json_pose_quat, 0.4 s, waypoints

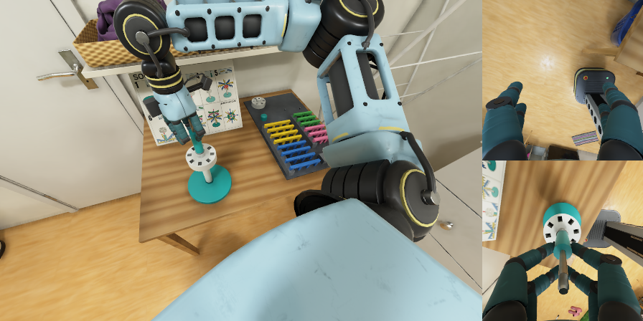R 421 -115 275, -1 -1 -100, -100 -5 1, 18, tips 19 -17 130, 19 17 130, -19 5 127, -19 -5 127. L 353 379 236, 0 0 -100, 0 -100 0, 112, tips 19 66 131, 19 -66 131, -19 -66 131, -19 66 131. Base. Head -38 54. Camera 110 -43 571, 46 -36 -81, -62 -79 0
{"right": {"position": [0.421, -0.115, 0.275], "rotation": [0.006, 0.724, -0.690, -0.002], "gripper": 0.018, "thumb": [0.019, -0.017, 0.130], "index": [0.019, 0.017, 0.130], "middle": [-0.019, 0.005, 0.127], "ring": [-0.019, -0.005, 0.127]}, "left": {"position": [0.353, 0.379, 0.236], "rotation": [0.001, 1.000, 0.000, -0.001], "gripper": 0.112, "thumb": [0.019, 0.066, 0.131], "index": [0.019, -0.066, 0.131], "middle": [-0.019, -0.066, 0.131], "ring": [-0.019, 0.066, 0.131]}, "base": [0.000, 0.000, 0.000], "head": [-0.663, 0.943]}

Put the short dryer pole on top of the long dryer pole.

{"right": {"position": [0.436, -0.125, 0.274], "rotation": [0.006, 0.281, -0.960, -0.003], "gripper": 0.003, "thumb": [0.019, 0.002, 0.122], "index": [0.015, -0.015, 0.112], "middle": [-0.019, -0.013, 0.116], "ring": [-0.019, 0.013, 0.116]}, "left": {"position": [0.354, 0.379, 0.236]}}
